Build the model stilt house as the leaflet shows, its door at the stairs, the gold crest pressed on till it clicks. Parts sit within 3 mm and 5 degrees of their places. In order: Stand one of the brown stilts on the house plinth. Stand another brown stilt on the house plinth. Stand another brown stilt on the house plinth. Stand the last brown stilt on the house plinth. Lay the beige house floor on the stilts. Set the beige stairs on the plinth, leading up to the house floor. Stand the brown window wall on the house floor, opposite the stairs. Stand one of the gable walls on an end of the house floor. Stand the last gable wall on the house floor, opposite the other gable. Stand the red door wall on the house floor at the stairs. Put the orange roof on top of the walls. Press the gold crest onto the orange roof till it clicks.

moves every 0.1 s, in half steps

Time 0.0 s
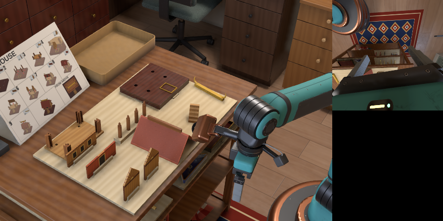C540 R559744466500600500461500408110

R499502503
B504503496
B513510487
B526520476
B538529466
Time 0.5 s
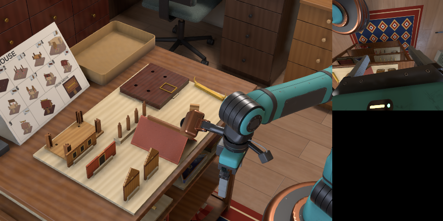C540 R551744469500600500458500409110

B545534460
B545534458
B540530462
B531524470
R502500503 B519515482
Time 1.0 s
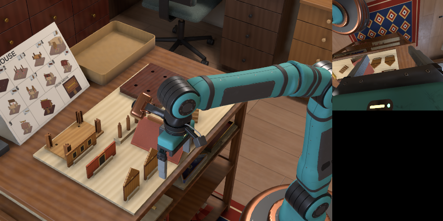C540 R512744484500600500445500416110

hold
hold
hold
hold
hold
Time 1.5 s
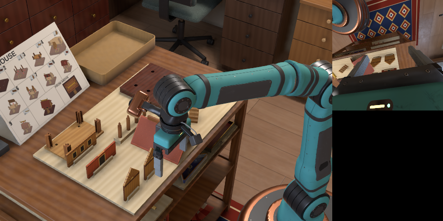C540 R511744484500600500445500416110

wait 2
E504506
E519527
E541560
E566595
E585623
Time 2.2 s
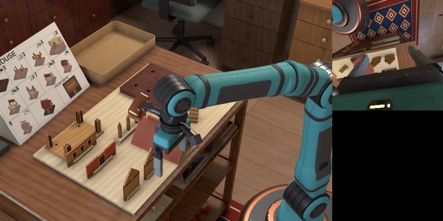C540 R511744484500600500445500416110

E595637
E594635
E581616
E559584
hold
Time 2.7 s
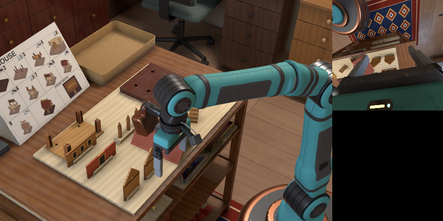C540 R511744484500600500445500416110

hold
hold
hold
hold
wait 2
R497500517500500500460
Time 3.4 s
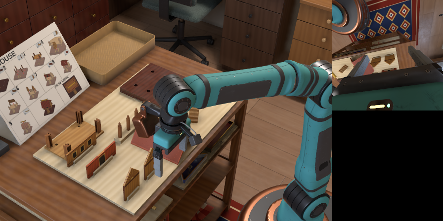C540 R511744484500600500445500416110

R493500536500500500460
R485500572500500500460
R478500605500500500460
R472500633500500500463
R470500647
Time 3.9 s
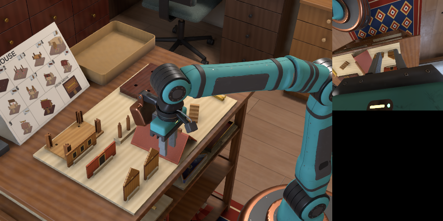C540 R508744496500600500445500416034

R470502654
R469504657
R467502658
R467502658
R466506659
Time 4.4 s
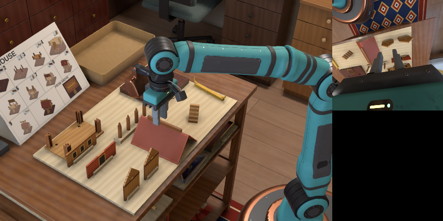C540 R502744530500600500445500416028

R466512659
R467532658
R468552655
R469574650
R470588644
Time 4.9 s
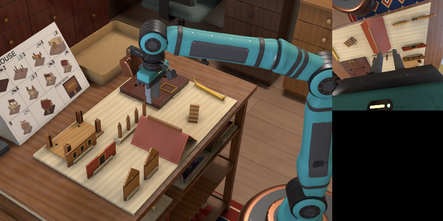C540 R495750562500600500445500416028

R471598641
R470602640
R470604640
R469604635
R473602623500500500500
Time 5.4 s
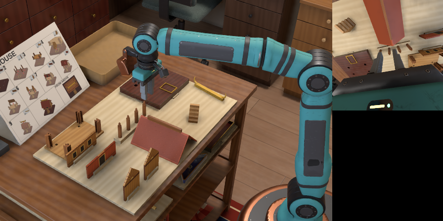C540 R489770590500600500445500416028

R477596606
R482580579
R489560553
R494540528
R496522512
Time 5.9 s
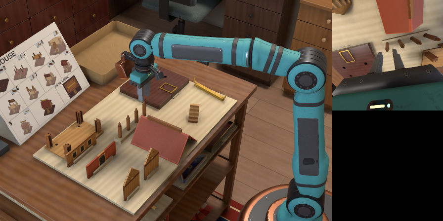C540 R486785606500600499445500416028

R498512504
hold
hold
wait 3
R498504504
R498506504
